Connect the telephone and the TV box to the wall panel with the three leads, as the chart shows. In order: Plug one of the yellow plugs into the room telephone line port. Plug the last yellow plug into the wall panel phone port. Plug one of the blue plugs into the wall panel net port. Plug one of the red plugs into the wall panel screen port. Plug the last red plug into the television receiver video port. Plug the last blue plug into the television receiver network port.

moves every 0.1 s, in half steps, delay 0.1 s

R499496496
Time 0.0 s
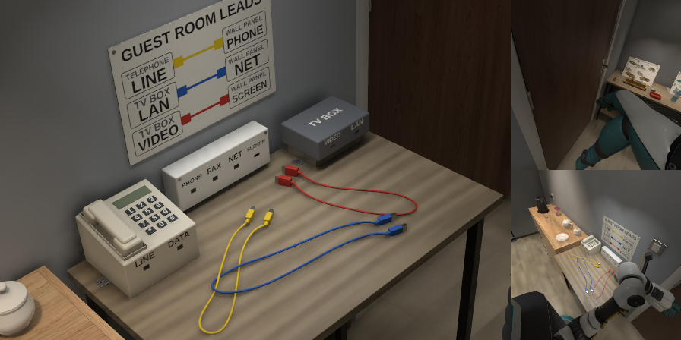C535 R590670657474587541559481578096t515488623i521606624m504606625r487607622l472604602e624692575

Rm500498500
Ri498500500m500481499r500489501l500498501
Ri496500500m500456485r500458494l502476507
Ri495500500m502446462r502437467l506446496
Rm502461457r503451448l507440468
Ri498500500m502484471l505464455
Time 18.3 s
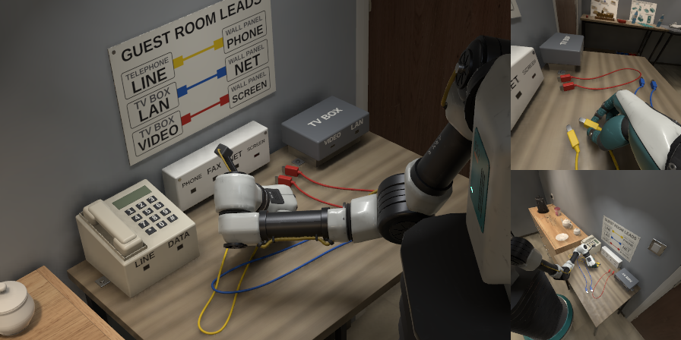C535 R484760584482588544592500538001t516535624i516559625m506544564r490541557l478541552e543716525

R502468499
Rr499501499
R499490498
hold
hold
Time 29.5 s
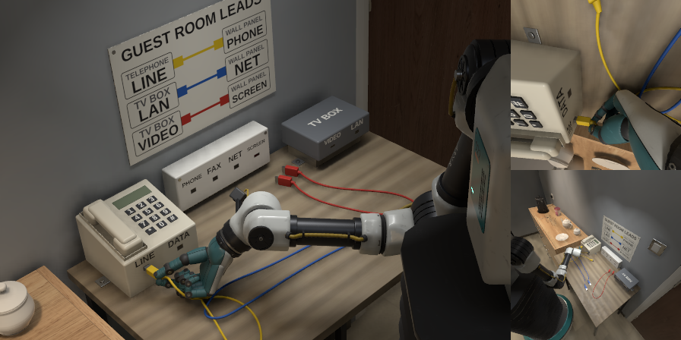C535 R433752532401503483503600496000t515543624i516558625m507544572r490540564l479539557e557721518

R495494504i501491497m500500497r500500497l501500498
R492492507t502509497i502490497m500500497l500500498
R488492510t502511496i502488496m500500497r500500497l500500498
R487490512t503512496i503486495m500500497l500500498
R484490515t503513495i503484494m500500497r500501497l500501498
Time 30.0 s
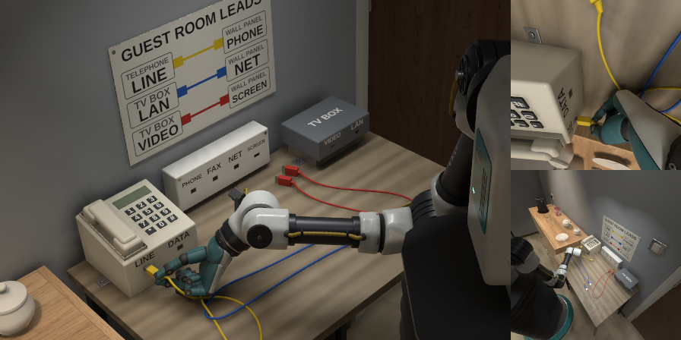C535 R433752533402503483504600495000t513545623i516559626m507544568r490540560l479540554e556720519

R482488516t503514494i503482493m500500497l500501498
R480488517t504515494i503481493m500500497r500501498
R480486517m500500497r500501499l500501499
Rm500501498r500501499l500501499
hold
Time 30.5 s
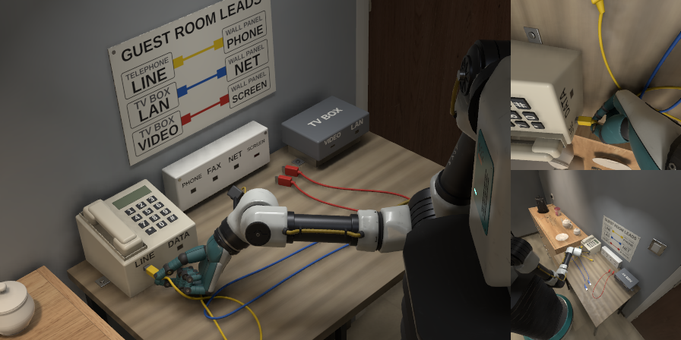C535 R433752533402504482505600494000t512546623i515560626m507545563r490541557l478542551e555720520

R480488517
Rr500501499
hold
R478486517
R476484518
R476482518
R474482518
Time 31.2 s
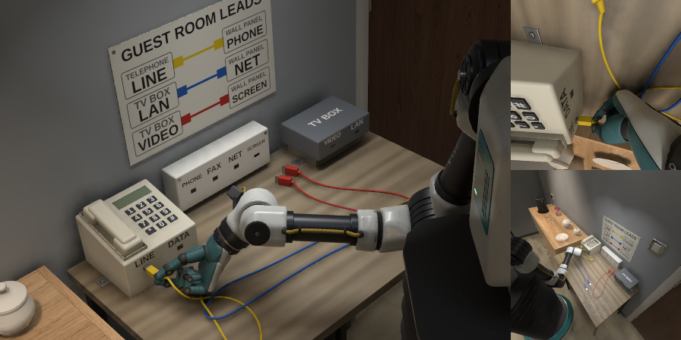C535 R433752533402505482506600494000t512547623i515560626m507545563r490542556l478542551e555720520

R472482519
hold
hold
R486486517
hold
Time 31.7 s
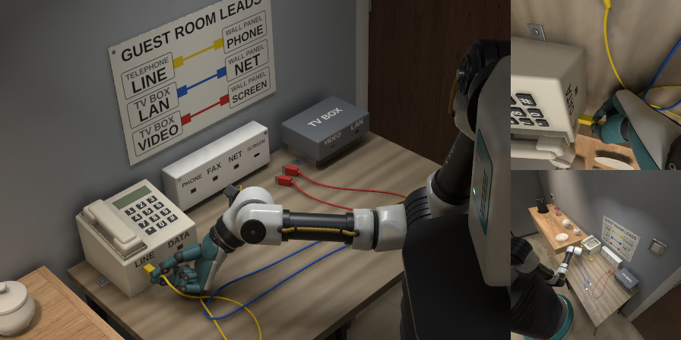C535 R431751533402504482505600494000t512547623i515560626m507545563r490542556l478542551e554720520

hold
R497494509
R505500503t504511495i503482493r499501500
R506502500t503504498i502487496m500500502r500500502l500499501
R506500500t502492500i500498498m500499504r500498506l501497503
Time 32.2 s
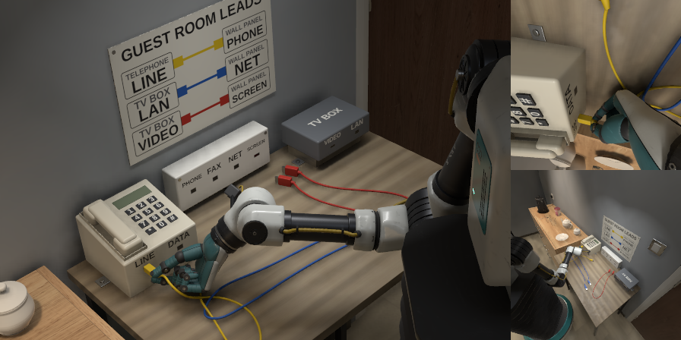C535 R432751533402503483504600495000t513545623i516559625m507545563r490543556l478542551e555720520

R508498500t501485501i499506500m499499509l501498507
R514496498t501484501i499508500m499499505r500499507
R525494494i499506500r500500506l500500504
R539488490501500502500t501496500i500503500m500500502r500500504
R552470486501496504500i500500501r500500503l500500501
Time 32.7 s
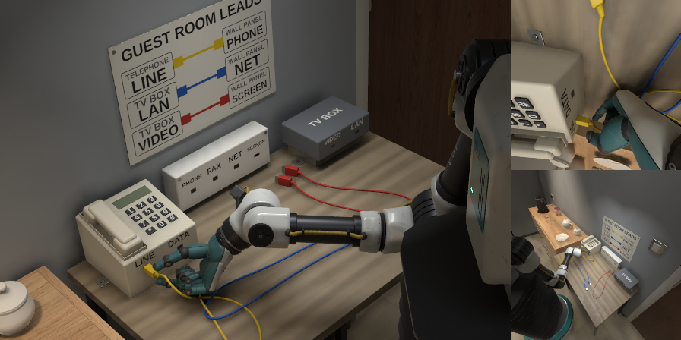C535 R435751533401503483503600496012t515528624i515566625m506544570r490540566l479539559e560721520

R559454486505492503500i500499500m500500502
R553450496515488495500i500499500m500500502r500500499
R543462510528490481500t500497501i500502500
R529482527536496466500m500500502
R520502538539504457500m500500501
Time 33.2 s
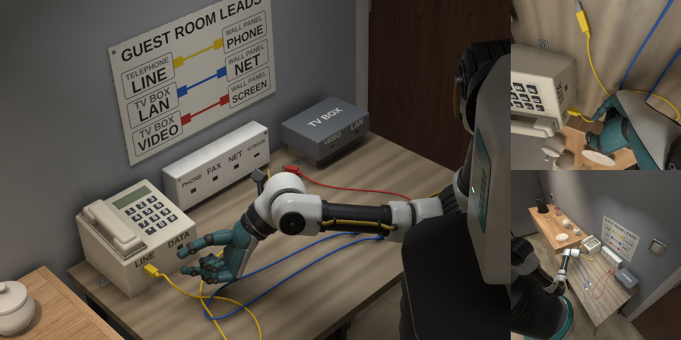C535 R448743533403512477510599509014t515526624i515567626m506544573r490540566l478539559e569720523

R515512543539510450500
R516514545541514448500
R520510544538518447500
R522508544537520445500
R522506544536520445500
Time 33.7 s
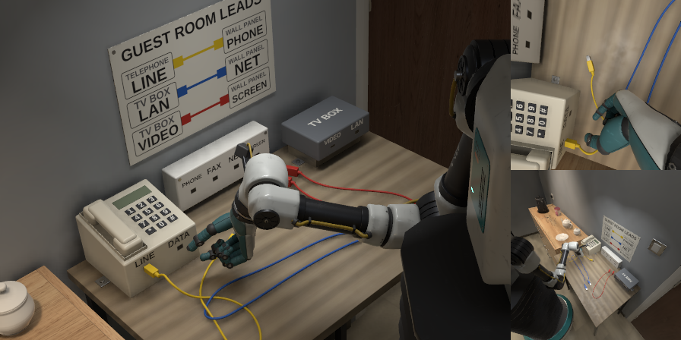C535 R453748544416554497550579535016t515525625i515568626m506544574r490540566l478539559e553721515

R521506542534520446500
R523506541533520444500
R524502539533520444500
R526500536532520446500
R524500532528518449500
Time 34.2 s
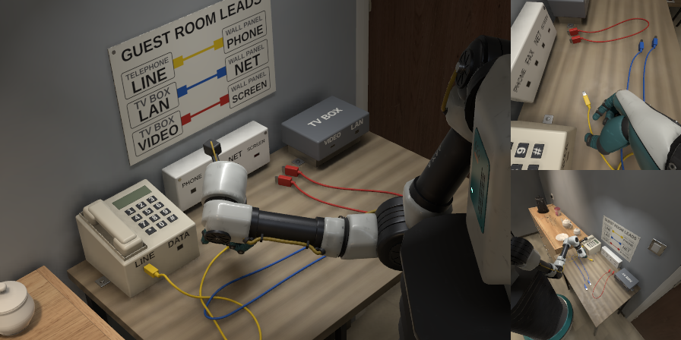C535 R460750556450582527583537541016t515525625i515568626m506544574r490540566l478539559e536716510

R521498527524516455500
R518498519518514463500
R515498514513510475500
R511500509509506483500
R507500504
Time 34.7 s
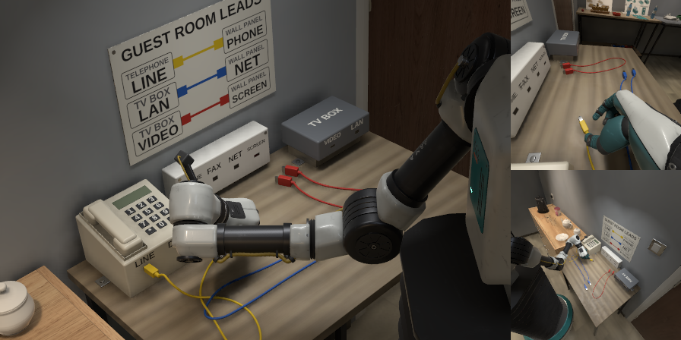C535 R465751563481587545594503534016t515525625i515568626m506544574r490540566l478539559e526711510

hold
hold
hold
R499506502
R498516507
R497526511500502500500
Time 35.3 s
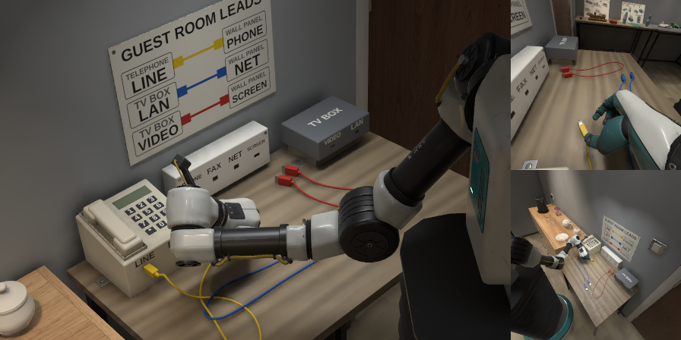C535 R466753564484587546594500533016t515525625i515568626m506544574r490540566l478539559e525710510

R496532514
R496530514
R497526511
R498516507
R501512504
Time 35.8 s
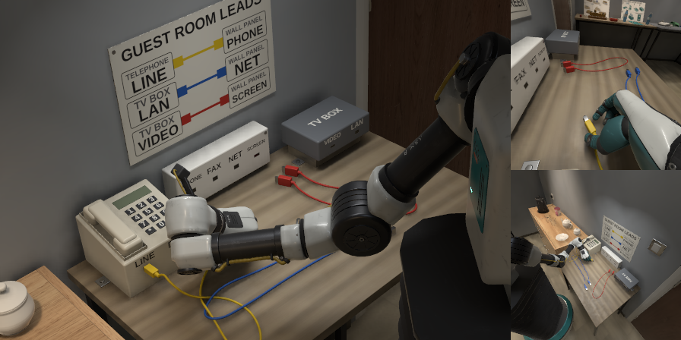C535 R465761567484587546595500533016t515525625i515568626m506544574r490540566l478539559e522708512

hold
hold
hold
Rt500507500i500494500
hold
Rt499507500i500493500
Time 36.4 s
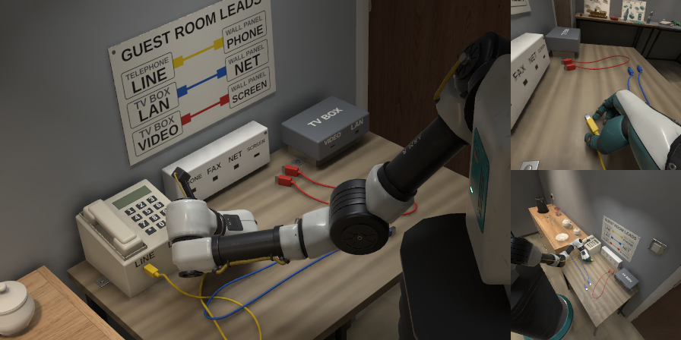C535 R465762568484587546595500533011t515528625i515565626m506544574r490540566l478539559e522708512

Rt500506500i501493500
Rt500502499i501497499
Rt501512496i502488496m500500498r500500499l501500499
Rt502522491i503480491m500500497r500500497l501500497
Rt502520492m500500497
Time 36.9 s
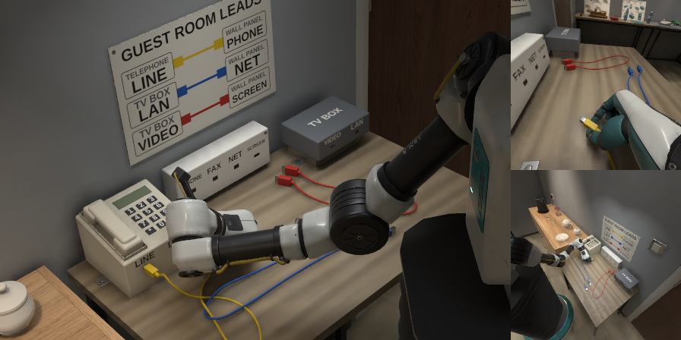C535 R465762568484587546595500533002t515534624i516558625m506544573r490540565l479539559e522708512

Rt501511496i502490496m500500497r500500497l501500497
Rt501510497m500500497r500500497
Rm500500497r500500497l500500498
R500494500m500500497r500500497l500500498
R500490500
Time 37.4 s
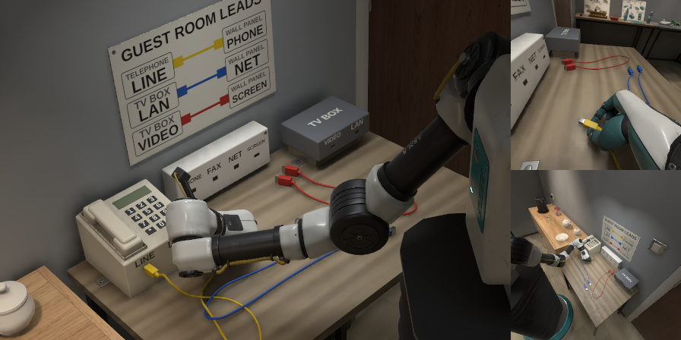C535 R465762568484587546595500533001t515535624i516558625m506544568r490540561l479539554e522708512

R501484498t502511497m500500497r500501497l500501498
R501478498
R503474497m500500497
R502470499r499501499l500501499
R502468499
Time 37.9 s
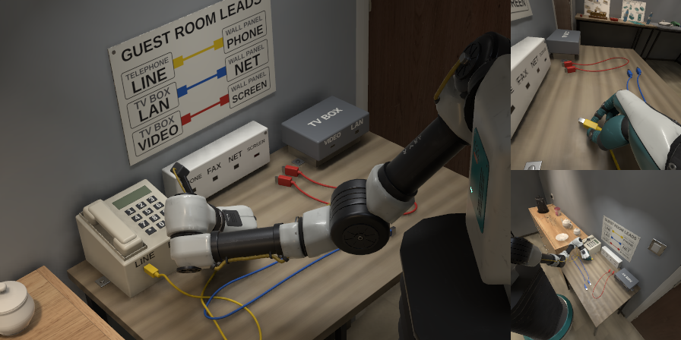C535 R465758568484587546595500533001t515535624i516558625m507544564r490541557l479540552e523708512

R502474499m500501499r500501499l500501499
R501484498
hold
Rt503511496r499501499
hold
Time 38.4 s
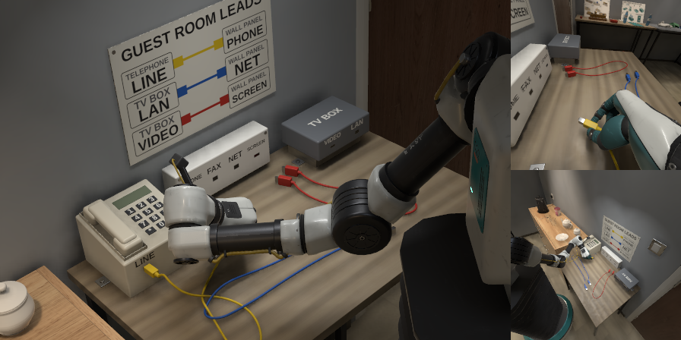C535 R464754568484587546595500533002t515535624i516558625m507545563r490542556l478541551e523708512

hold
hold
hold
hold
hold
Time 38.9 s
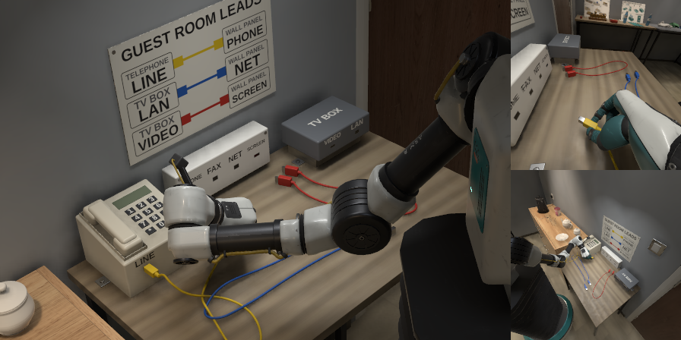C535 R464754568484587546595500533001t517535624i516558625m507545563r489543556l478542551e523708512

hold
hold
hold
hold
hold
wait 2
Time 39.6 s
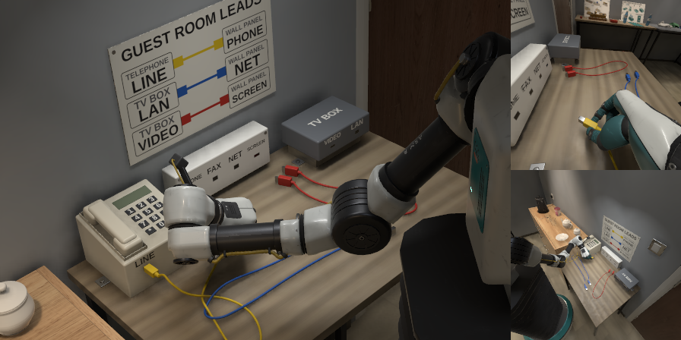C535 R464754568484587546595500533001t517535623i516558625m507545563r489543556l478542551e523708512

hold
hold
Rt500510497
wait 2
R501480504
R499466509497498503500
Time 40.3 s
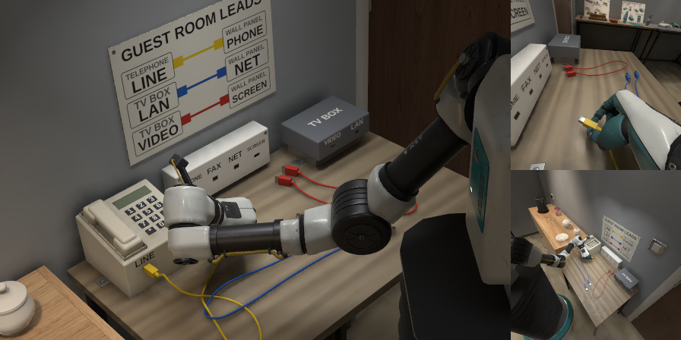C535 R464754568484587546595500533001t516535624i516558625m507545563r489543556l478542551e523708512

R494462521490494514500
R491476526480490525500
R491488532473486535500
R491496532471482540500
R490500530469480543500t502512496i501489496
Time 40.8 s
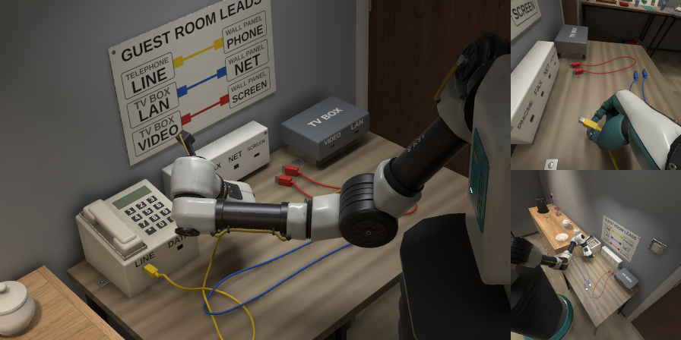C535 R462749573465588532590522538001t516535624i516558625m507545563r489543556l478542551e531711523

R490500528469480543500t502514495i502487495
R490500528469478543500t503517494i503484494
R492498528469478543500t503519492i504481492
R494498527469478543500t503522491i504479491
R495496525469478543500t503524490i502476489
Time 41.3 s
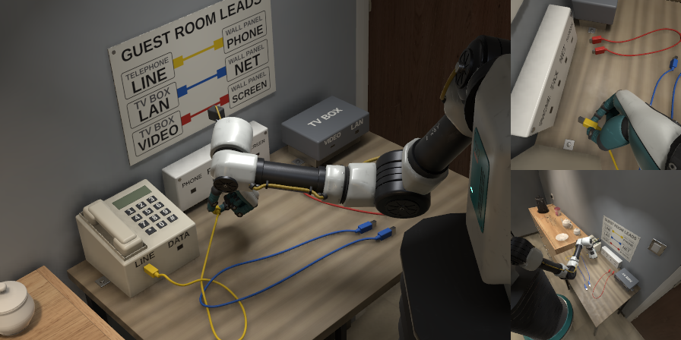C535 R457750579433574501568561541000t516537623i520557625m507545563r489543556l478542551e549709543

R497496524469480543500i502476488
R498494521468482545500
R502496520468484547500
R505496517470488547500
R508498514471494549500
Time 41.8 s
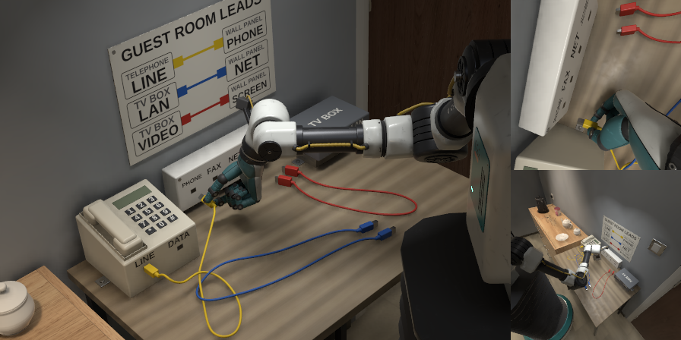C535 R456748583413541474534589530000t515536623i518557625m507545563r489543556l478542551e567696562

R512500511473498550500
R513506509479504548500t506524489
R512512511484510545500
R498520521490512530500t506521491i502479491
R484524530495508518500t506519493i502482492
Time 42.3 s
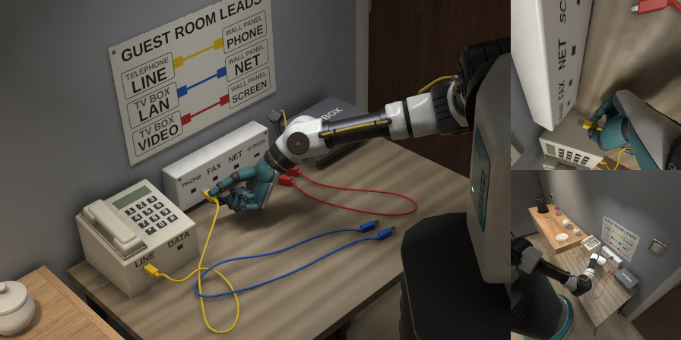C535 R457748586404499472496599512000t515536623i518557625m507545563r489543556l478542551e574693565

R475520528t505516494i500484493m500500499
R479516521t505509497i498489496
R488506510i499490496
hold
Rt501510497
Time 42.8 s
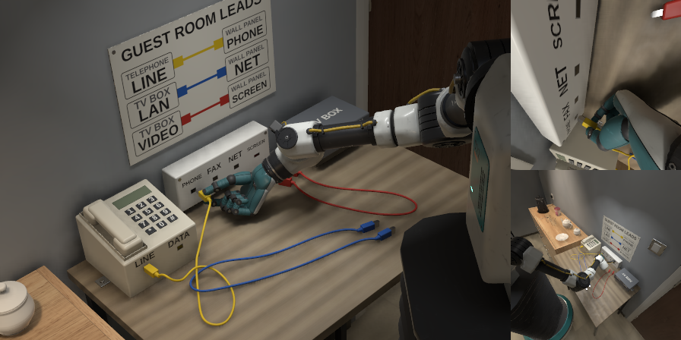C535 R453753592404494474491599510001t519535623i516558625m507545562r489543556l478542551e566696562

hold
hold
hold
Rt499510497i501491497
hold
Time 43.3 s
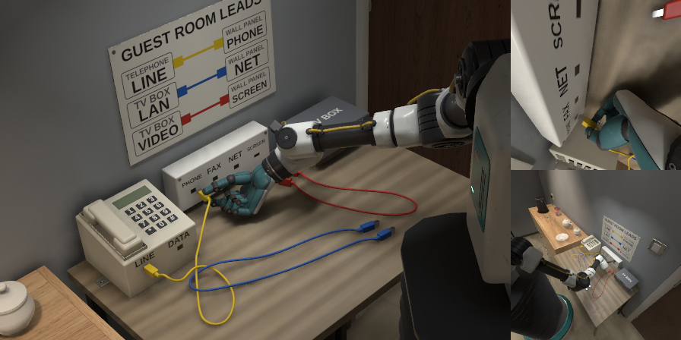C535 R453753592404494474491599511002t519535624i516558625m507545562r489543556l478542551e566696562

hold
hold
hold
hold
hold
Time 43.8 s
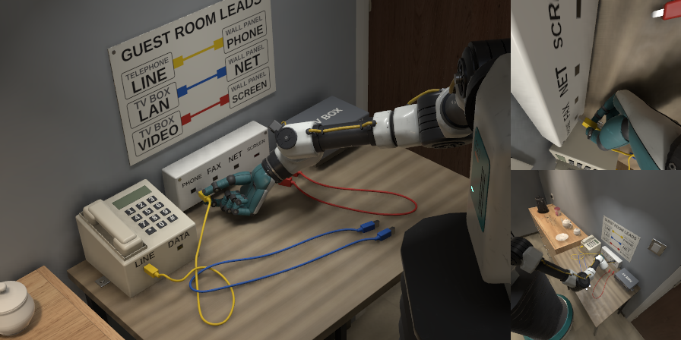C535 R453753592404494474491599511002t518535624i516558625m507545562r489543556l478542551e566696562

hold
hold
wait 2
Rt499510497i501490497m500500501
hold
Ri502489496
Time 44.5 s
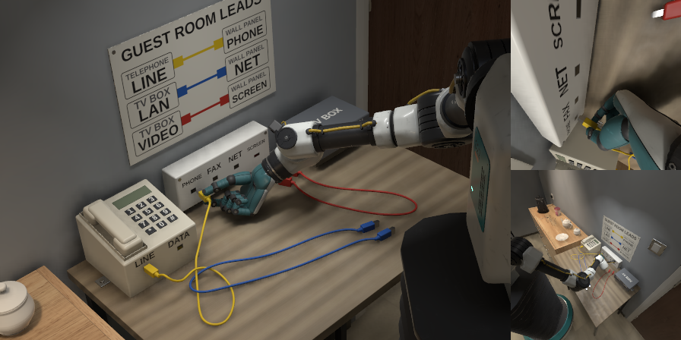C535 R453753592404494474491599511001t517536624i516558625m507545562r489543556l478542551e566696562

hold
hold
hold
hold
R499498498499494498500
R498498499499486498500
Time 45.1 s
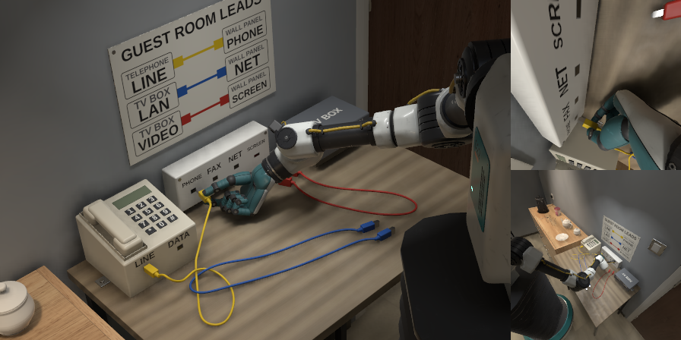C535 R453753592404495474492599511002t516535624i516558625m507545563r489543556l478542551e566696562

R496494501499480498500
R498494501499478498500
R498494501499480498500
R498496499500486500500
hold
